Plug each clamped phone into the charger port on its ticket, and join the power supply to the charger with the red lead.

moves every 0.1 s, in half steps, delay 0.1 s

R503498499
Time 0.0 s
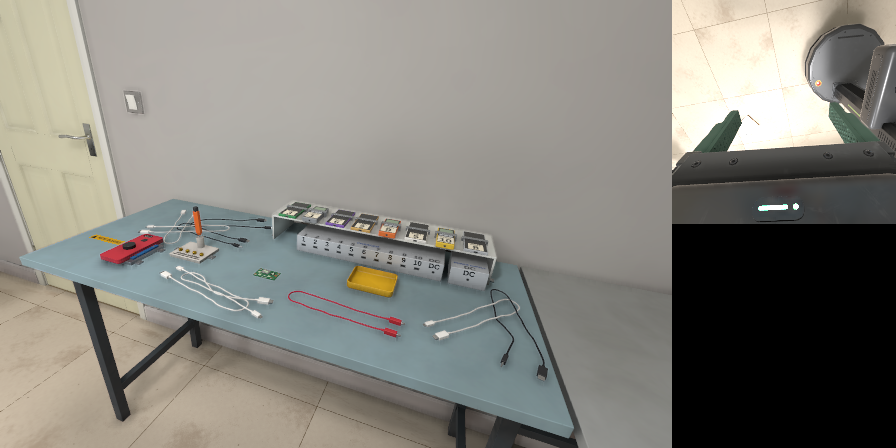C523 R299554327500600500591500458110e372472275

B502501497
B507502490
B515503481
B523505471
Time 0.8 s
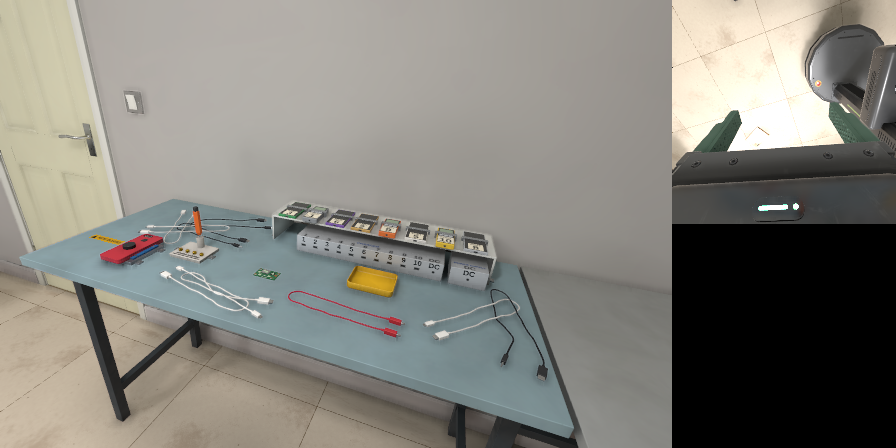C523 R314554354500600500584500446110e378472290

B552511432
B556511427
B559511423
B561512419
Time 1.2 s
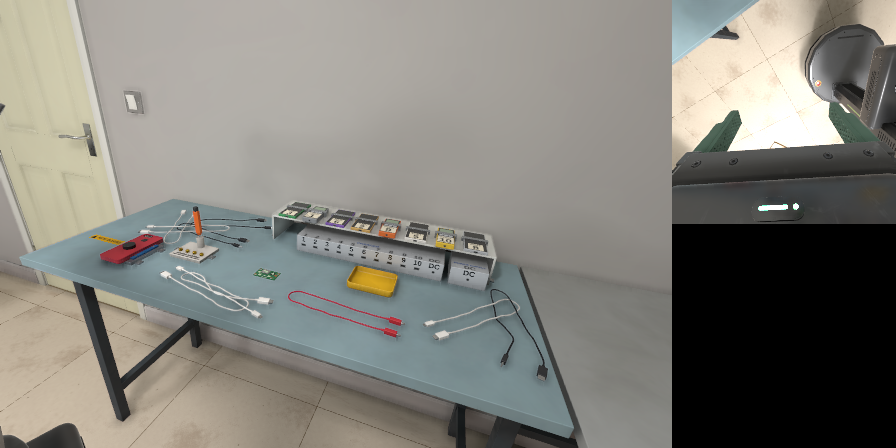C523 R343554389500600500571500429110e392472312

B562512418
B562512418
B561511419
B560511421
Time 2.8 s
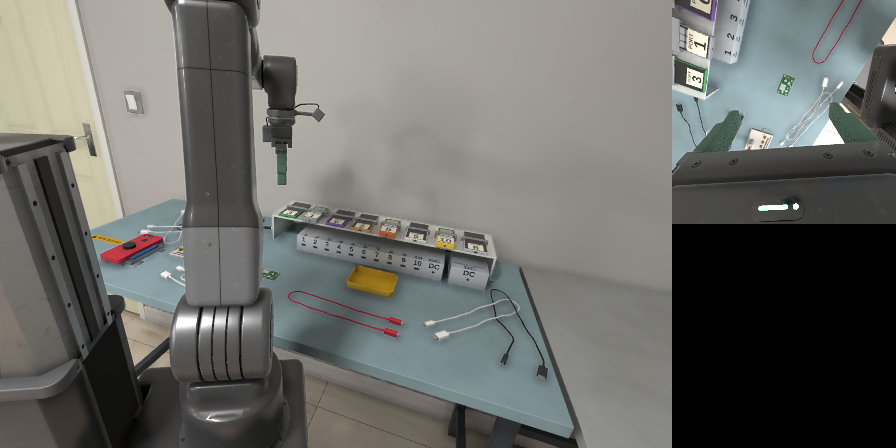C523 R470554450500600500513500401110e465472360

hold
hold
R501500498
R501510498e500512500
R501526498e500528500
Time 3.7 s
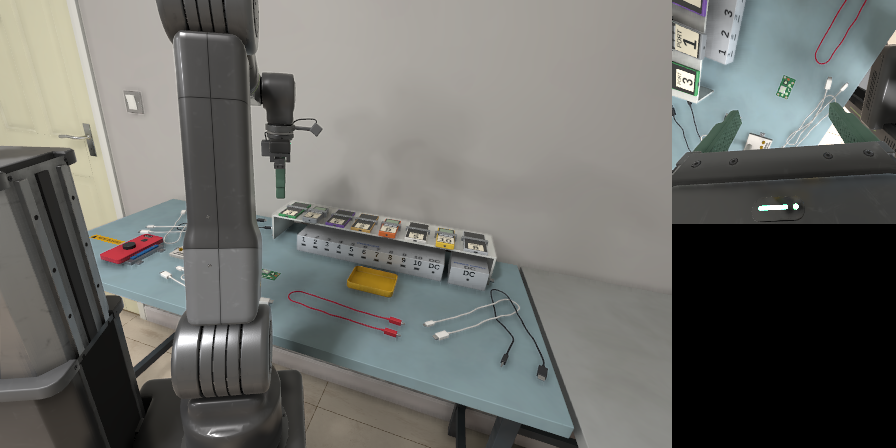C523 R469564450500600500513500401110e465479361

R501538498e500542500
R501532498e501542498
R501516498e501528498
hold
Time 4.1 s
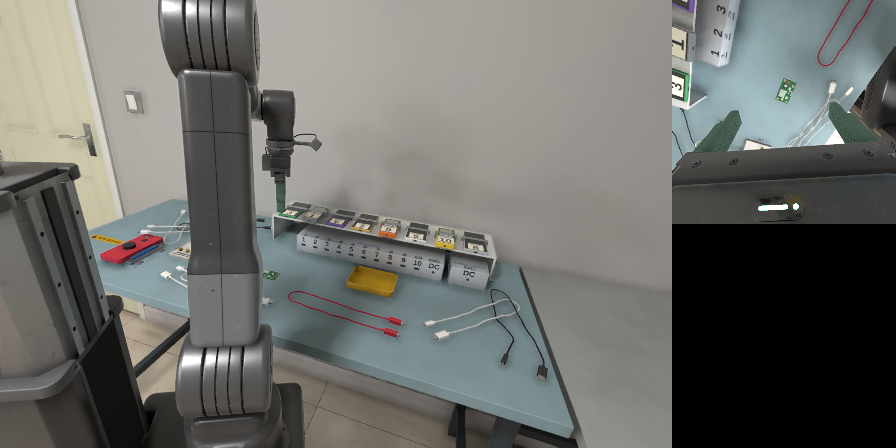C523 R469572450500600500513500401110e465488361

hold
hold
hold
R506498497500500500460
R514498491501502498460
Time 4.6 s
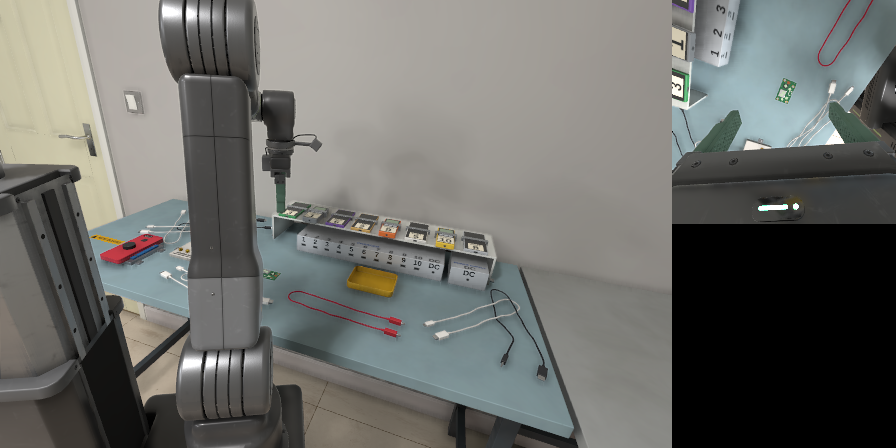C523 R469571450500600500513500401110e465489360

R526508480500506496460
R541518470501508494500
R560530459501512489460
R576538450502514488460
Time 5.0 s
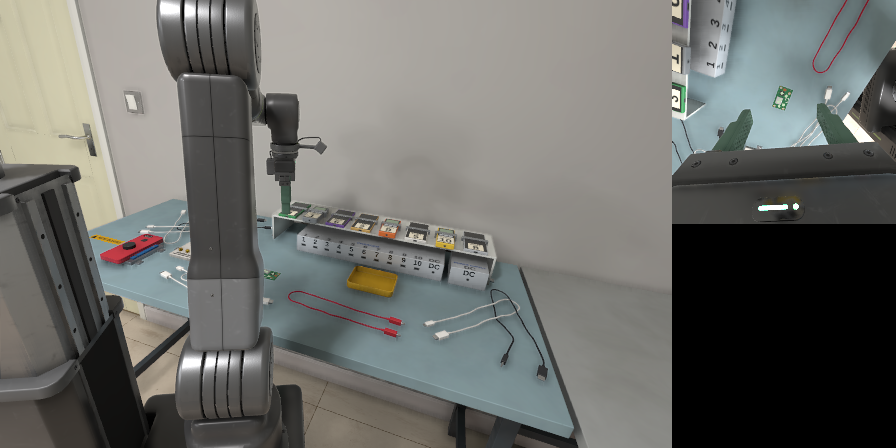C523 R474573446503600500510500400070e466489358

R587544442500518487460
R594546437499518484471
R596550433499518484500
R596550433499520484500
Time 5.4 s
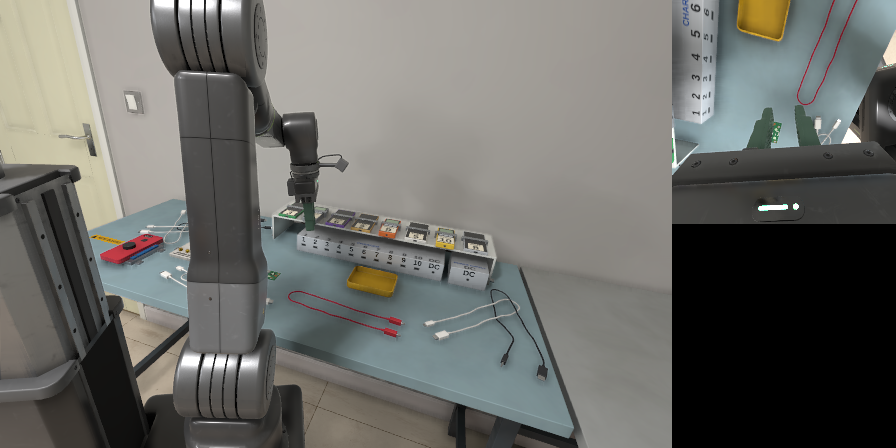C523 R492582435513599500498500400026e468488352

R598550434498520483500
R598550434498520483500
R598550434498520483500
R595550435496518482500
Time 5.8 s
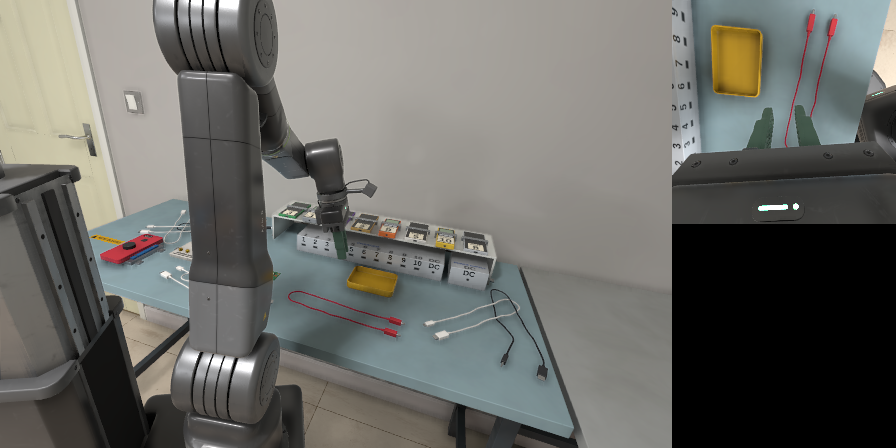C523 R513593421523597496483500401026e470488351

R592548438495518484500
R587546442497518485500
R570544453498514487500
R550544465498510492500
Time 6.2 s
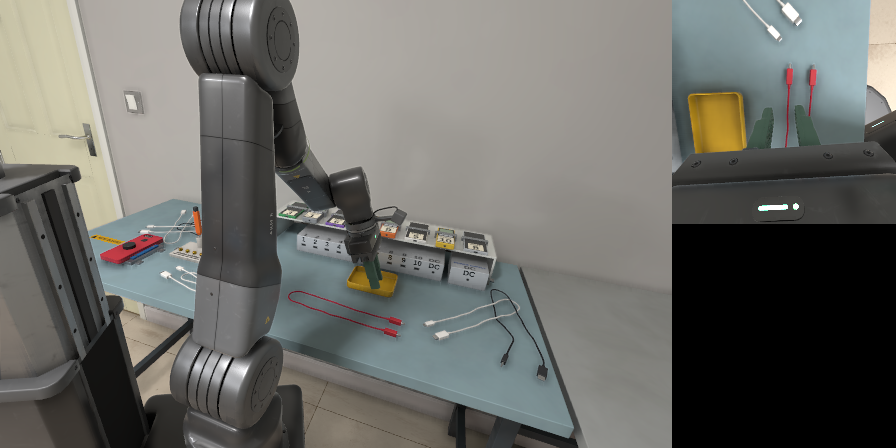C523 R532604408533594490470500405026e475489356

R528540481498506495500
R511534492
R501522498
hold
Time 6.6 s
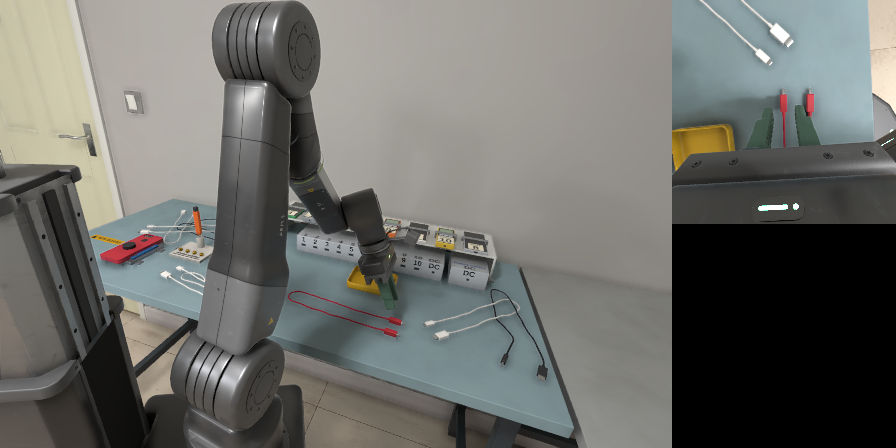C523 R539613403536592487465500406026e480490363

hold
hold
hold
R504508497500502500500
R509518496500506500500
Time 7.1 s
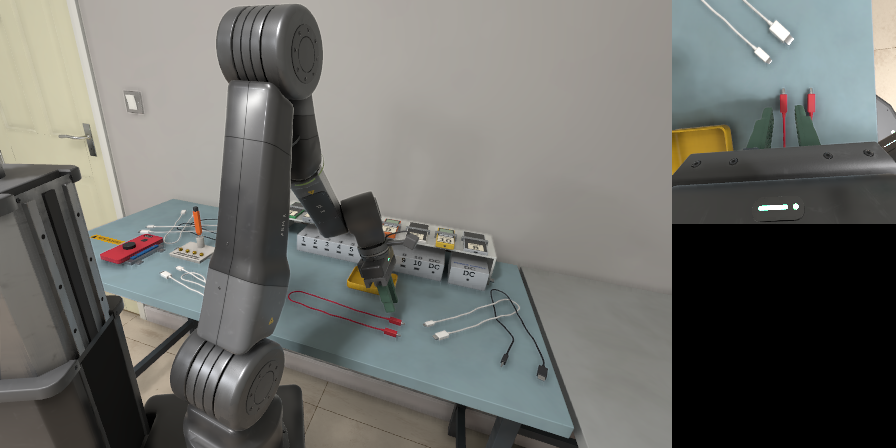C523 R539614403536592487465500406026e480491364

R514530496500508500500
R514536496500510500500
R508536498
R504528497
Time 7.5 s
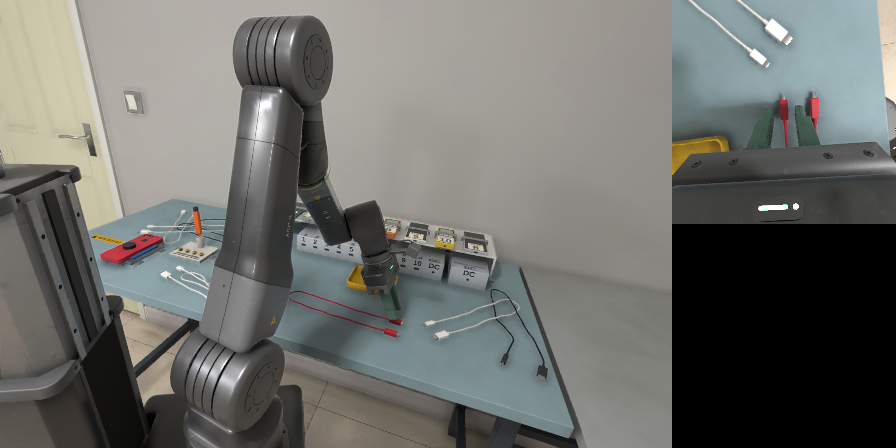C523 R542619403535592484460500408026e484493370

R499514497
hold
hold
R501498498500500500474
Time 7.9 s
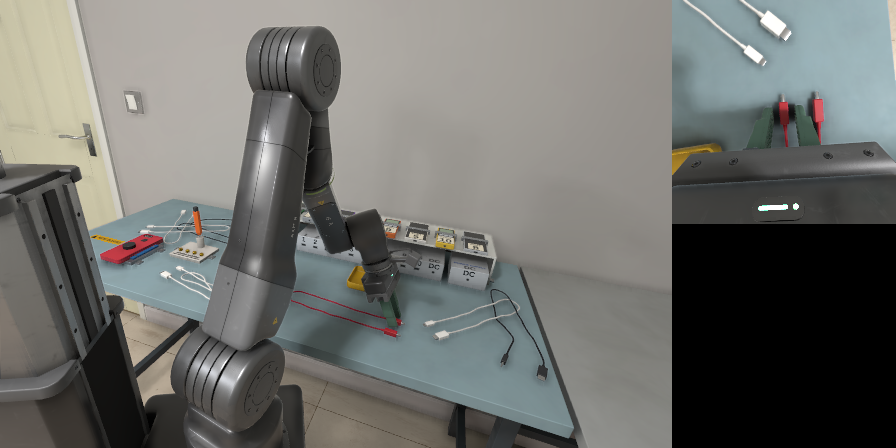C523 R542623403535592484459500409026e486494373

hold
hold
hold
hold
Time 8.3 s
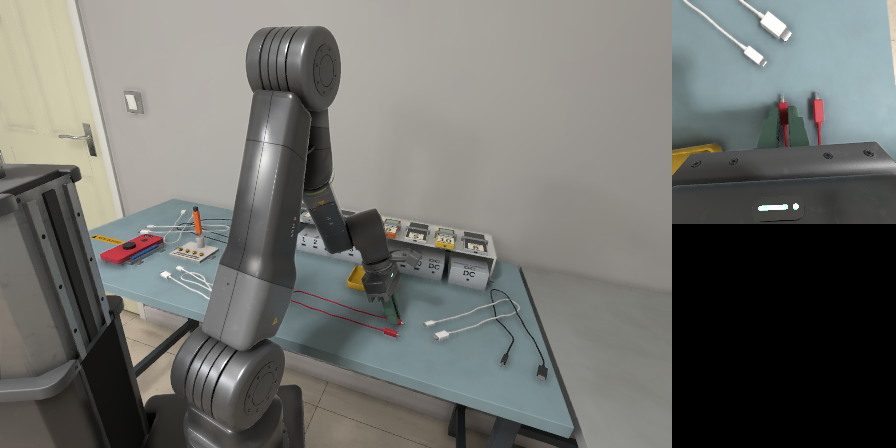C523 R542623403535592484459500409010e486494373

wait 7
R499484497
R501468498
R506456501500494500500
R517452507500484500500
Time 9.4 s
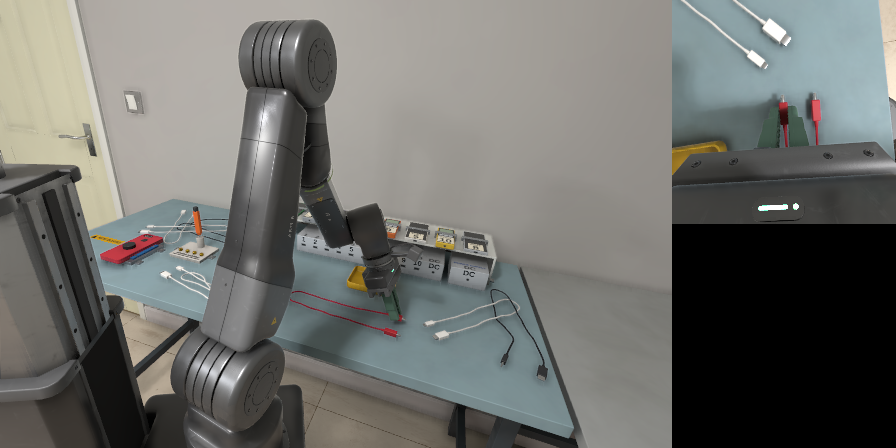C523 R543619403535592484460500408010e485493370

R531452514500472500500
R544454519500462500500
R555452525501450498500
R562446528501442498500
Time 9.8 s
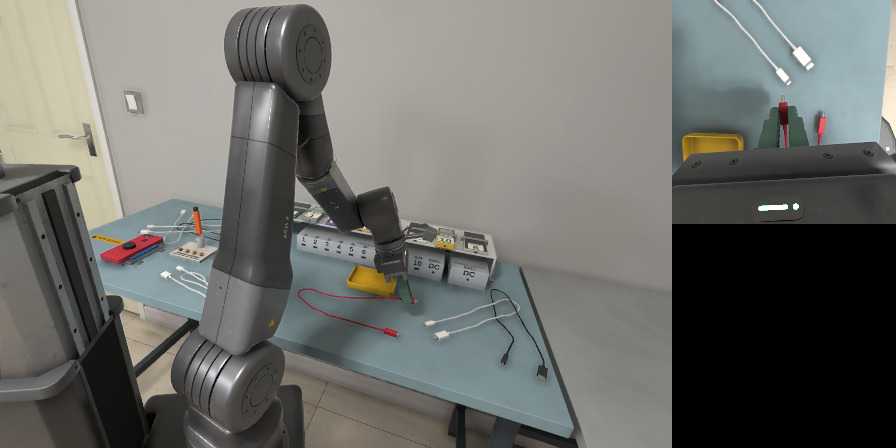C523 R550609406538592493482500402010e483491364

R564446529500442500500
R560450527500444500500
R553462524500450500500
R544474519499458497500
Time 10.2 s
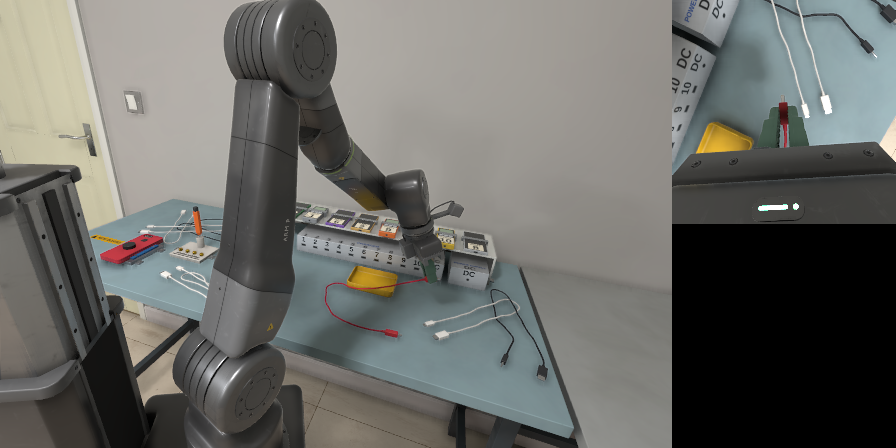C523 R563598412537592509524500403010e484490359

R531484514499470497500
R522490509500478500500
R513496505500484500500
R512500504500488500500
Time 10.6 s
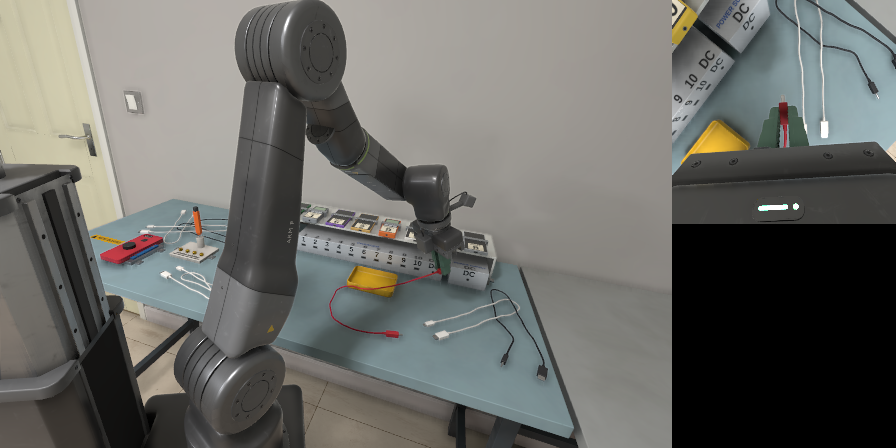C523 R570595415535592517544500410010e487491359

R517506507500484500500
R527510512500476500500
R538520518500464500500
R546530520500456500500
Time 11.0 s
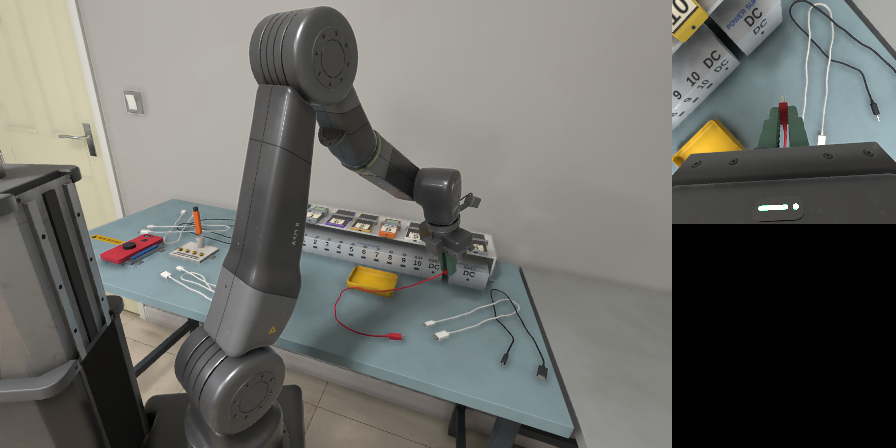C523 R574597418532592522557500418010e490492361

R557540525500448500500
R562548528500442500500
R560550527500442500500
R553546528501450498500
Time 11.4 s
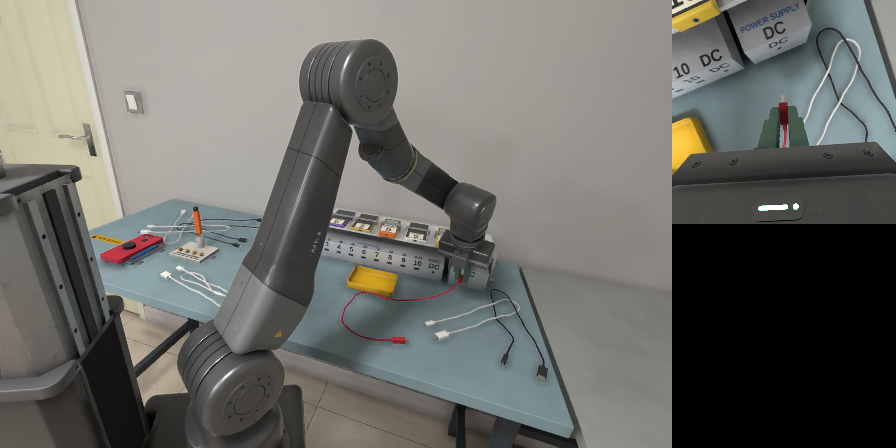C523 R587606423521592532584500446010e504498369

R541542533501464498500
R530540538500478500500
R518530534500490500500
R511520526
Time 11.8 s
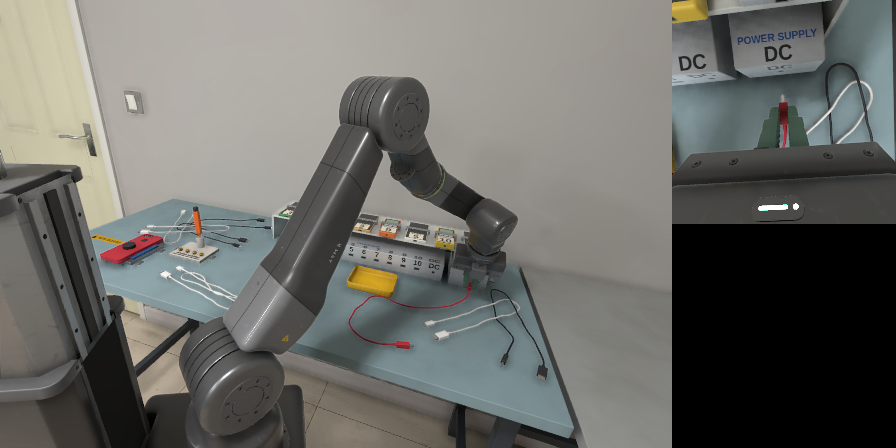C523 R595616431513592536594500467010e518507376

R504508514
hold
hold
hold
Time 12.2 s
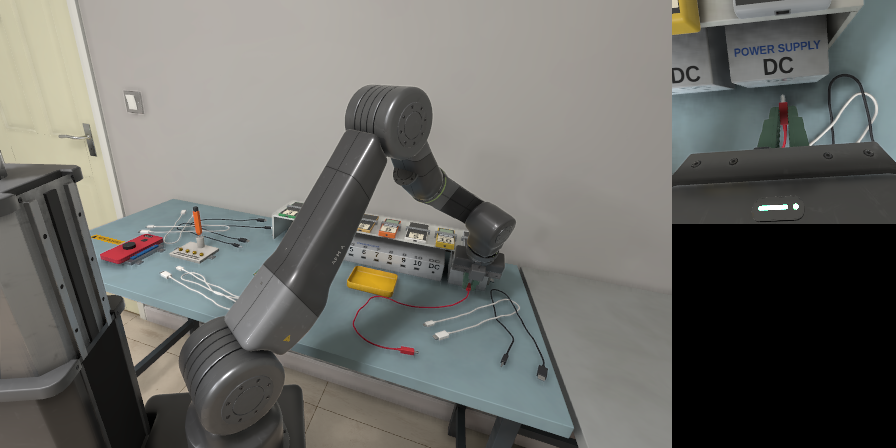C523 R596618434513592536594500467010e520510379

hold
hold
hold
R497496496
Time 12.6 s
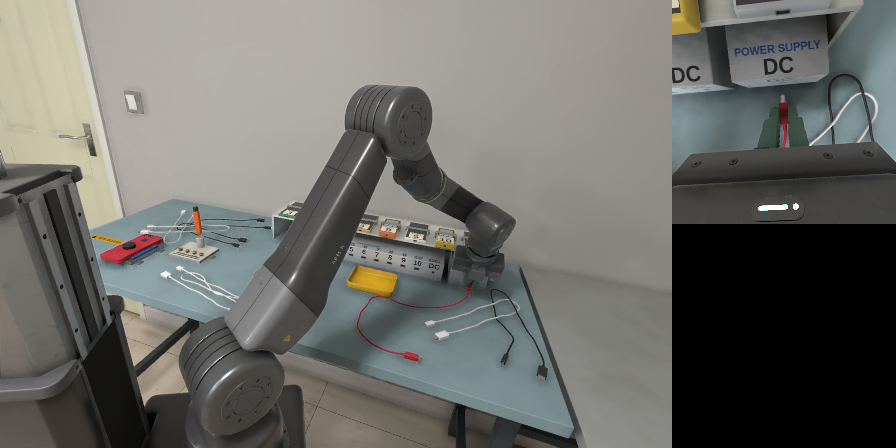C523 R596618434513592536594500467010e520510379

hold
hold
hold
hold
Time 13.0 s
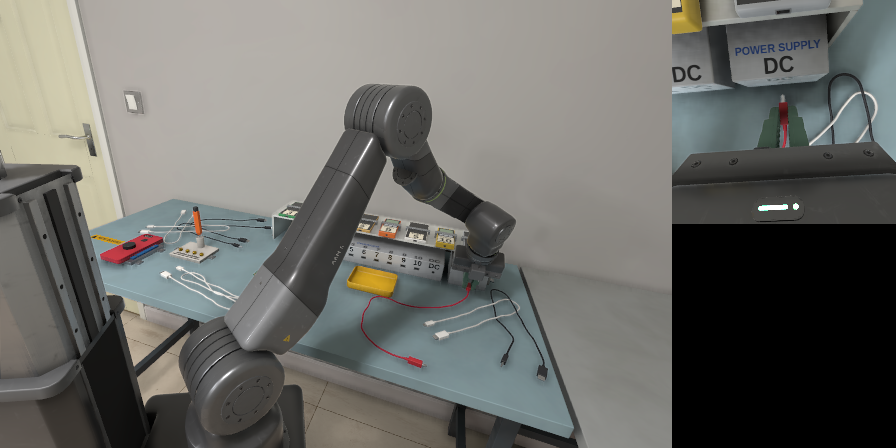C523 R596618434513592536594500467010e520510379

R498498499
hold
hold
hold
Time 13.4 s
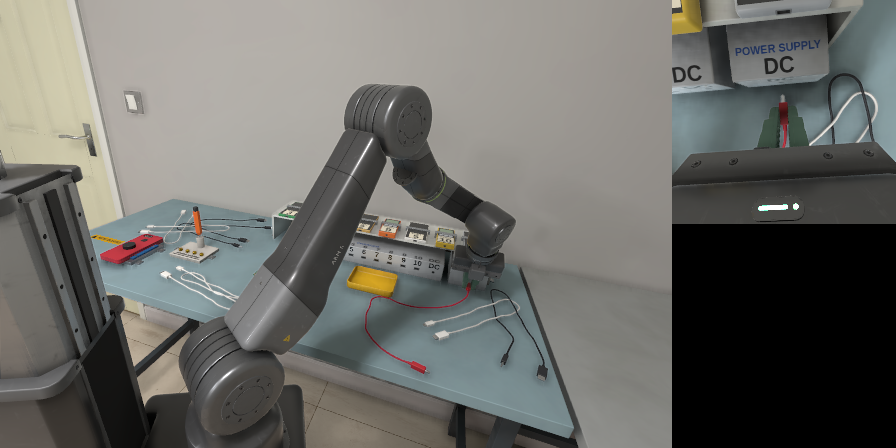C523 R596618434513592536594500467010e520510379

hold
hold
hold
hold
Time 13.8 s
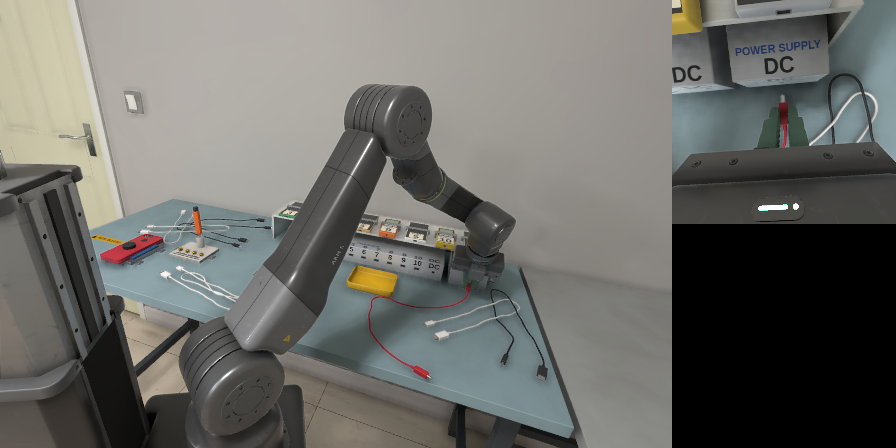C523 R596618434513592536594500467010e520510379

hold
hold
hold
hold
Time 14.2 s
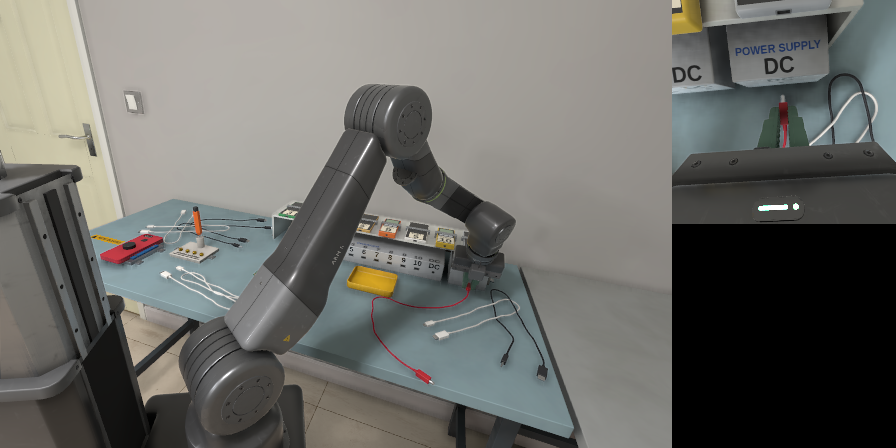C523 R596618434513592536594500467010e520510379

hold
hold
hold
hold
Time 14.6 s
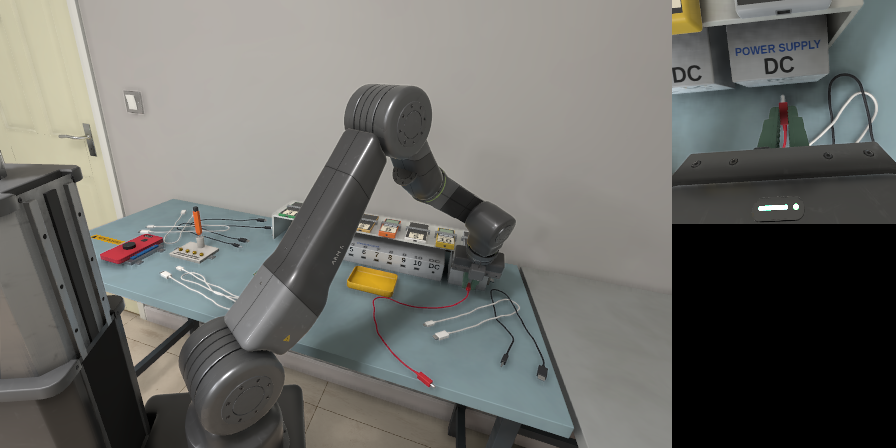C523 R596618434513592536594500467010e520510379

hold
hold
hold
hold
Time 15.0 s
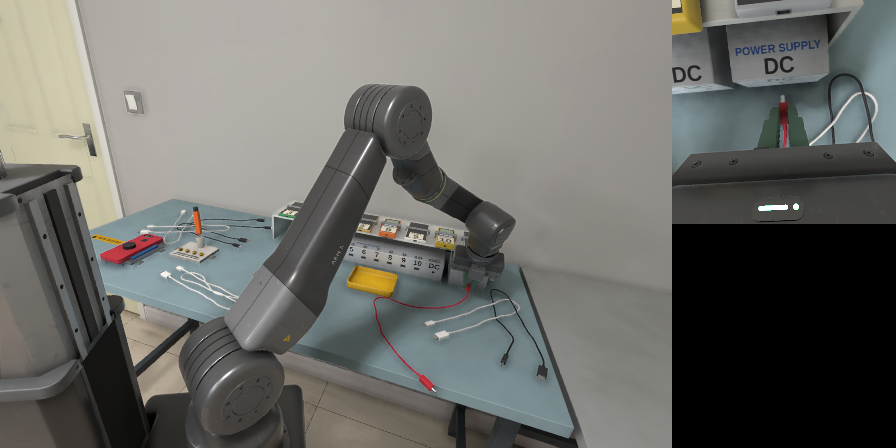C523 R596618434513592536594500467010e520510379

hold
hold
hold
hold
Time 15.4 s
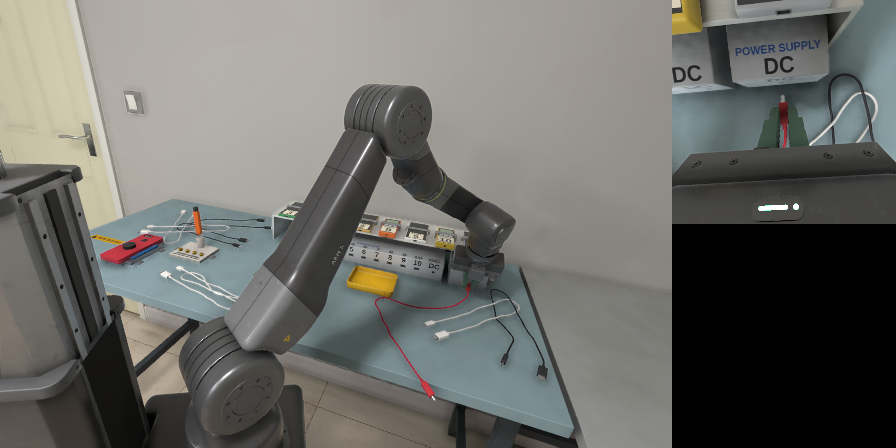C523 R596618434513592536594500467010e520510379

hold
hold
hold
hold
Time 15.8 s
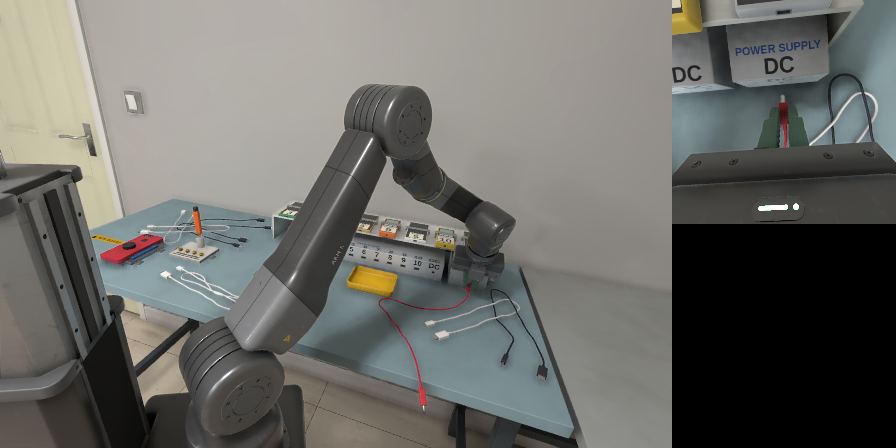C523 R596618434513592536594500467010e520510379

hold
R501500507
R504502514
R507502517
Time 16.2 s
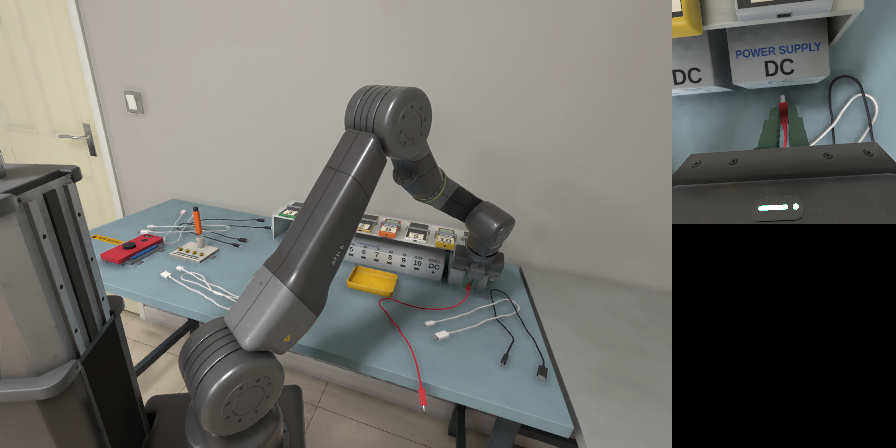C523 R597618435513592536594500467010e520510379

R505498516
R504498514
R505498512503500499500
R506498514
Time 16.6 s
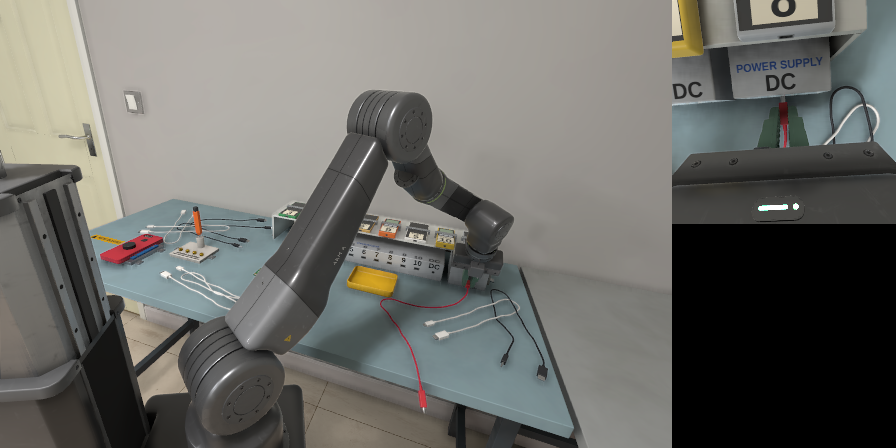C523 R598618438512593536594500467010e521512381

R508498520505500498500
R508498520506500497500
hold
hold
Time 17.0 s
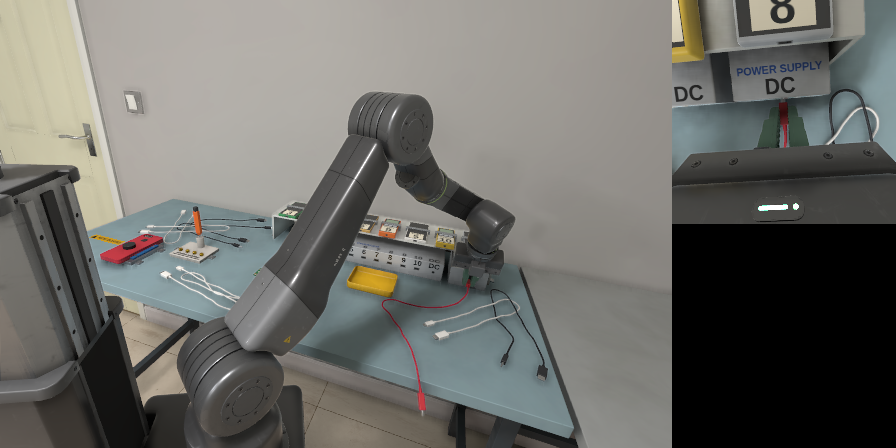C523 R598618439512592537595501467010e522513382

hold
R506500519
R507500522506500497500
R508500527509500496500
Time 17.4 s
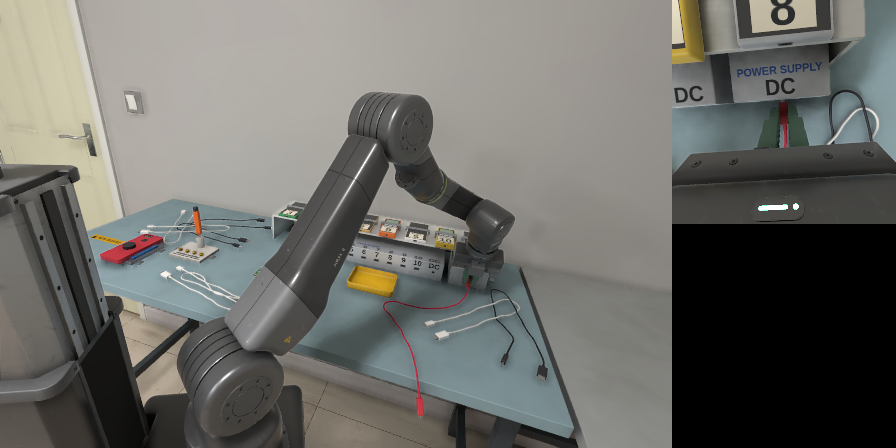C523 R598618439512592537595501467010e522513382

R509500530
hold
hold
R507498524509500496500
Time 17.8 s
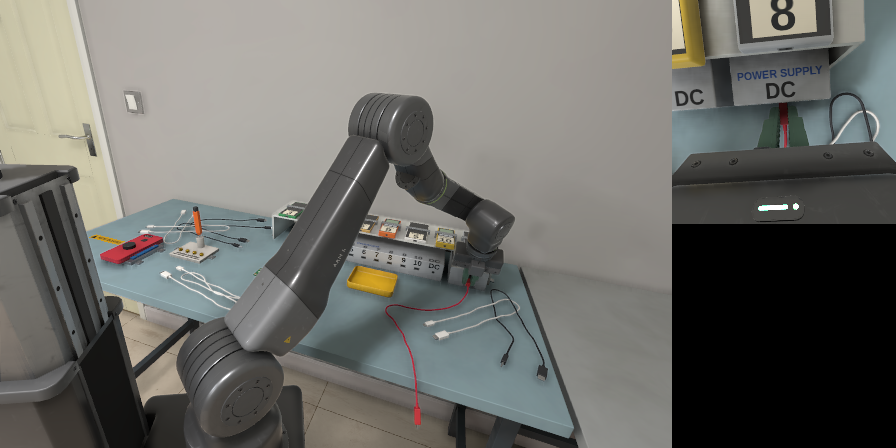C523 R598618440512592537595501467010e522513382

R506498519506500497500
R502498505502500496500
R499498497501500498500
hold
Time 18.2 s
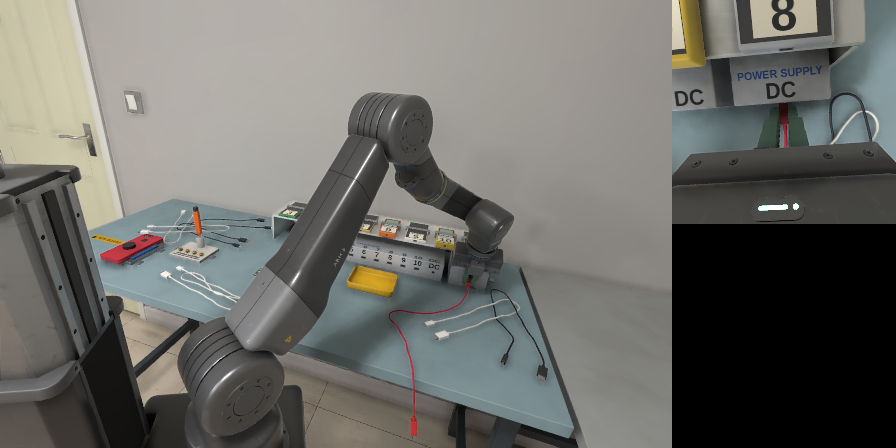C523 R598618440513592537595500467010e522513382

hold
R497498501
R497498501500500500510
hold
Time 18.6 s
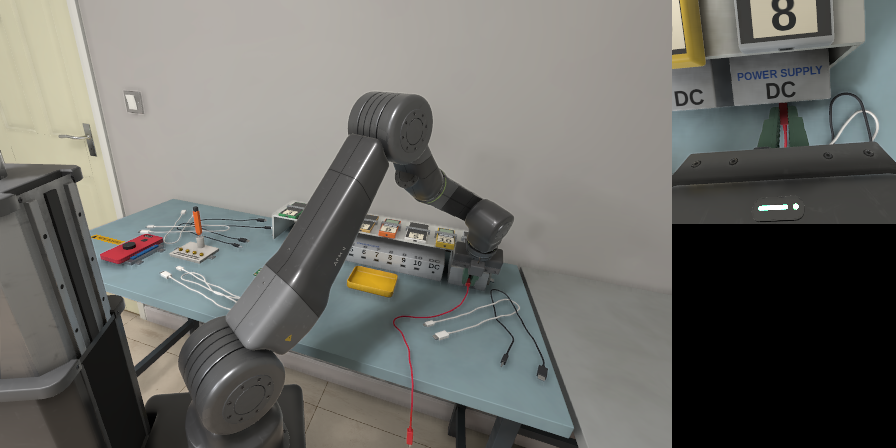C523 R598618440513592537594500467010e522512382

hold
hold
hold
hold
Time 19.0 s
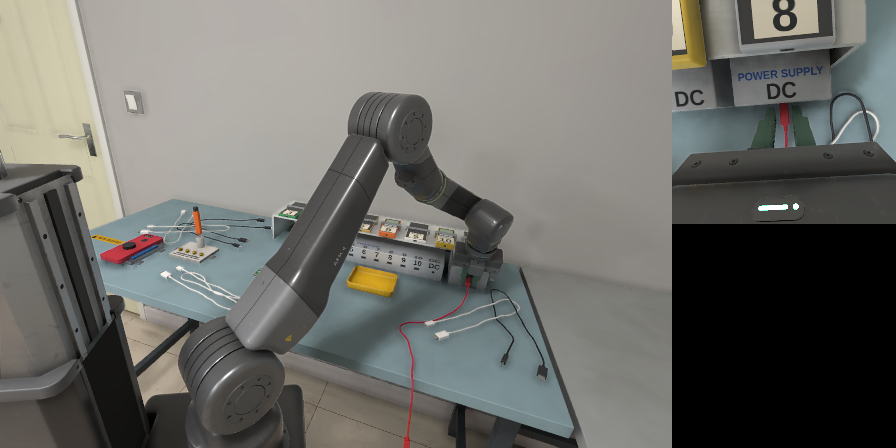C523 R598618440513592537594500467020e522512382

hold
R496486491
R492472485
R490464477500508500500
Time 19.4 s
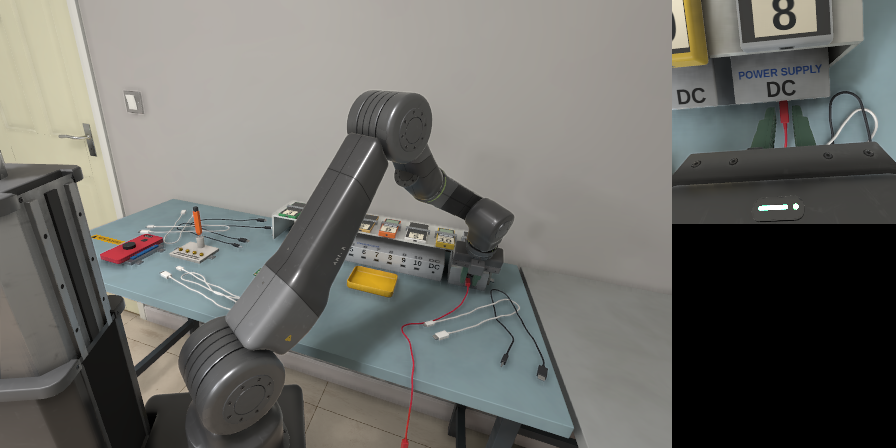C523 R598616439513592537594500467020e521512381

R485468472500518500511
R477476467500530500500
R470486464499542502500
R464488456497554501500
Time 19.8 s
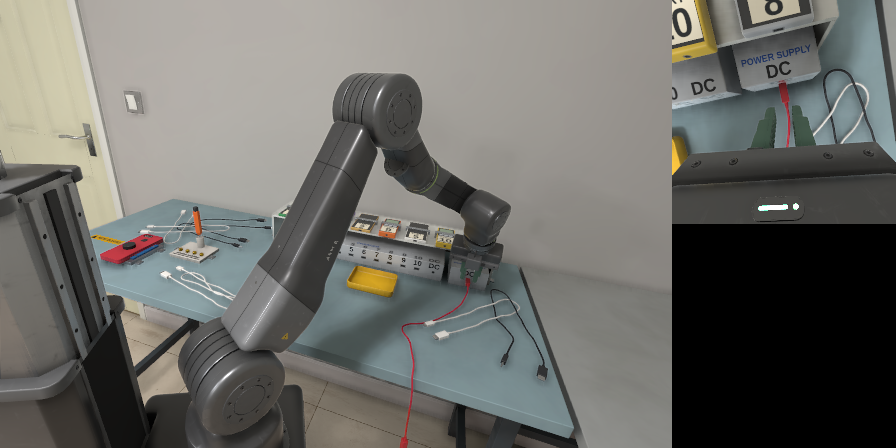C523 R594611433518592534588500452022e516506377

R461488450497562501500
R457486448499564502500
R457486448499566502500
R458486446498566504500
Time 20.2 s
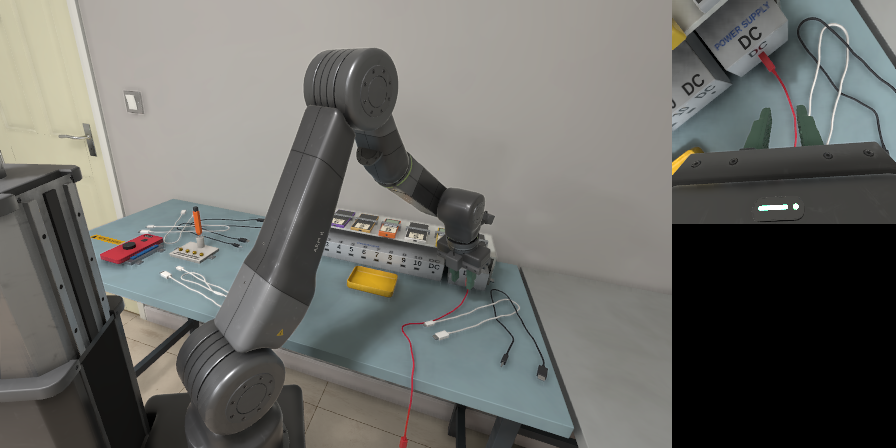C523 R586608423530593522558500419031e505500373

R458488446498566504500
R458488446499566502500
R457488448499566502500
R457486448501566503500
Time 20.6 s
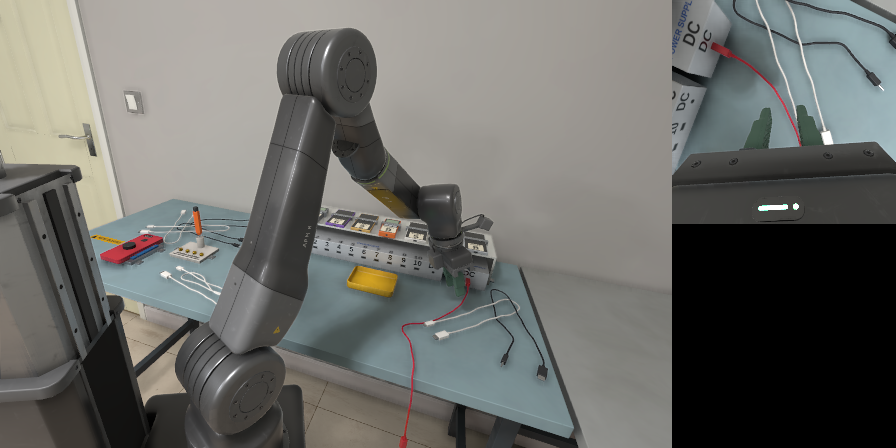C523 R577606412535594505513500401031e497495368

R458488446501566503500
R458488446501566503500
R458488446501566503500
R457488448501566503500
